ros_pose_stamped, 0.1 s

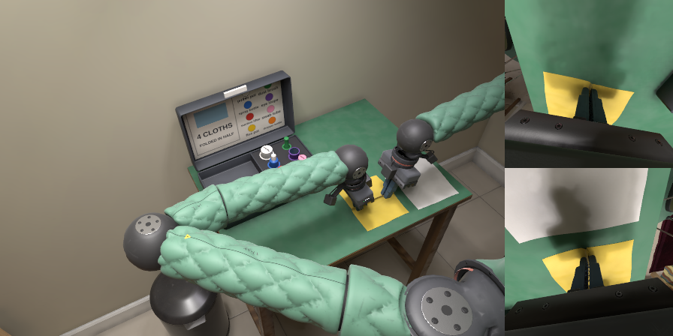R 510 45 15, -2 23 -97, -99 -11 0, 4. L 500 143 15, 3 -23 -97, 99 11 0, 3. Camera -104 559 959, 66 -14 -73, -30 -95 -9
right_pose: {position: {x: 0.5104, y: 0.0454, z: 0.0149}, orientation: {x: -0.739, y: 0.664, z: 0.086, w: 0.077}}
right_gripper: {position: 0.0042}
left_pose: {position: {x: 0.5002, y: 0.1425, z: 0.0150}, orientation: {x: 0.663, y: 0.740, z: -0.076, w: 0.085}}
left_gripper: {position: 0.0032}

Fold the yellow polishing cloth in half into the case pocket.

right_pose: {position: {x: 0.5108, y: 0.0453, z: 0.0127}, orientation: {x: -0.739, y: 0.664, z: 0.085, w: 0.078}}
right_gripper: {position: 0.0065}
left_pose: {position: {x: 0.5006, y: 0.1425, z: 0.0137}, orientation: {x: 0.662, y: 0.740, z: -0.076, w: 0.084}}
left_gripper: {position: 0.0000}
